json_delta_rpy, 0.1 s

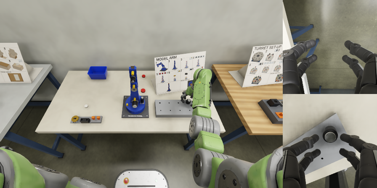R 589 -343 85, 0 0 -100, -50 -86 0, 43, tips 19 -30 146, 18 29 147, -18 29 147, -18 -29 146. L 186 603 202, 0 -1 -100, -100 0 0, 58, tips 18 37 146, 18 -37 147, -18 -37 147, -18 37 147. Base. Head 0 52. Camera 108 0 796, 61 0 -79, -1 -100 0

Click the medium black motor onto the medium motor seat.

{"right": {"position": {"x": 0.2, "y": -0.3, "z": -7.0}, "grip": 0.27, "thumb": {"thumb_x": 0.0, "thumb_y": 1.0, "thumb_z": 0.0}, "index": {"index_x": 0.0, "index_y": -1.2, "index_z": 0.0}, "middle": {"middle_x": 0.0, "middle_y": -1.0, "middle_z": 0.0}, "ring": {"ring_x": 0.0, "ring_y": 1.0, "ring_z": 0.0}}}
